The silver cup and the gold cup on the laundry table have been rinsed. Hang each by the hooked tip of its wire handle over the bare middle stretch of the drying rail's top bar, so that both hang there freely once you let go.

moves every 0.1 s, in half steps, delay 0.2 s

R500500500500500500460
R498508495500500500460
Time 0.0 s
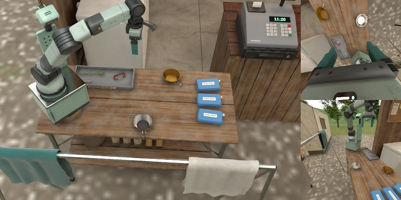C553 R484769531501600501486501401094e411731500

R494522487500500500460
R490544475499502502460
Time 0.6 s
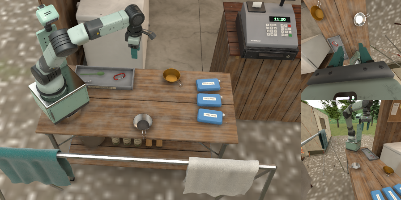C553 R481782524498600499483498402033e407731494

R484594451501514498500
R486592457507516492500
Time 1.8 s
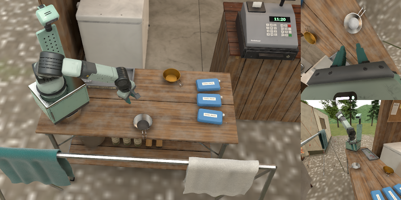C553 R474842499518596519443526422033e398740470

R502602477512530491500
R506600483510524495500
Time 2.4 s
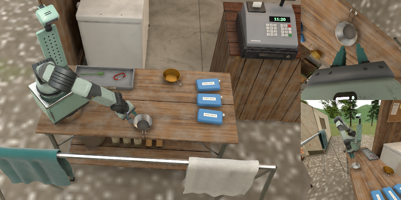C553 R475871493530593523428538442033e407752464

R508536503500502500500
R504518501
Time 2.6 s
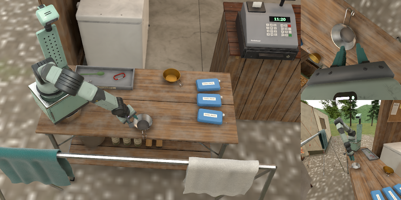C553 R477881494530592523427538444033e416759464

hold
hold
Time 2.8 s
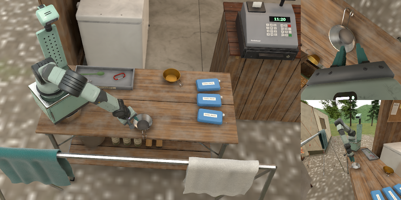C553 R477883494531592523426538445033e417760465

R500502500
R502514494
R505526487
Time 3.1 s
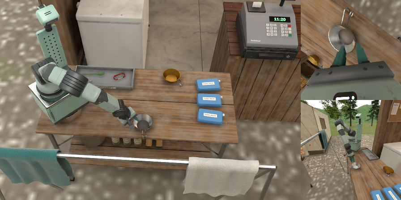C553 R477883494531592523426538445033e418760465

R508536490
R510540497
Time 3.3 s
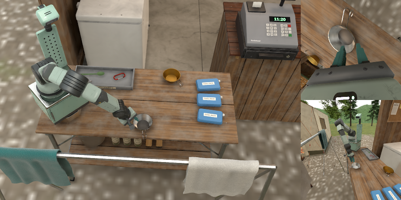C553 R478885493531592523426538445033e418763464

R510536502
R509532505
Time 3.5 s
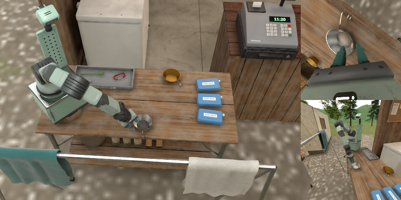C553 R478889492531592523426538445033e421766464

R509526503
R507520505
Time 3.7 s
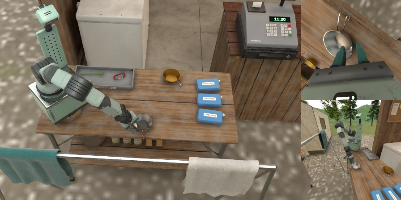C553 R479892492531592523426538445033e423769464

R504510501
hold
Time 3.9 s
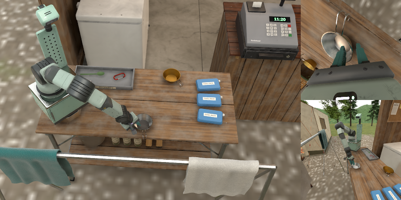C553 R480895493531592523426538445033e424770465

hold
R500500500500500500466
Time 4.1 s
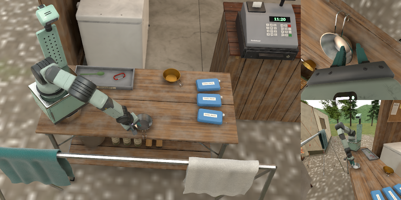C553 R481896493531592523426538445033e425771465

hold
hold
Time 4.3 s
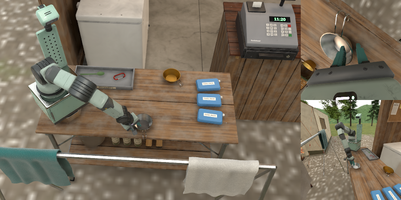C553 R481896493531592523426538445033e425771465

hold
hold
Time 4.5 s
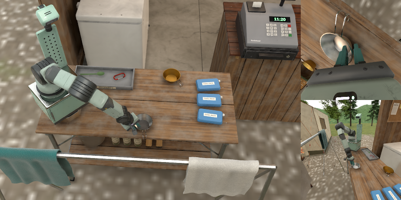C553 R481896493531592523426538445007e425771465

hold
hold
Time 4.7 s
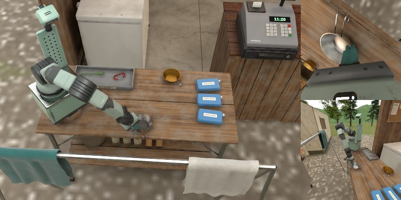C553 R481896493531592523426538445002e425771465

hold
R500484500
R500464500
R500438500
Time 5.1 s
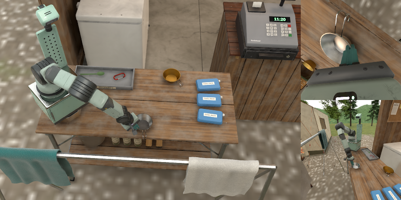C553 R481896493530592523426538445002e425770465

R500420500
R499402497
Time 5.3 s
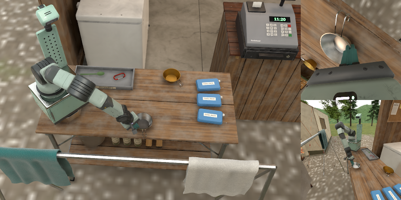C553 R481893493531592523426538445002e424768465

R496394494498500499500
R490392481492500499500
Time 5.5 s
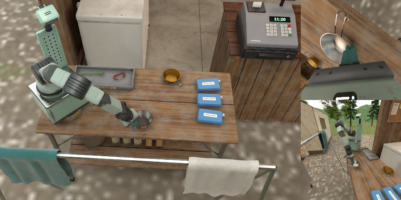C553 R481884493531592523426538445002e419763464

R483396466483502500500
R477406453472504501500
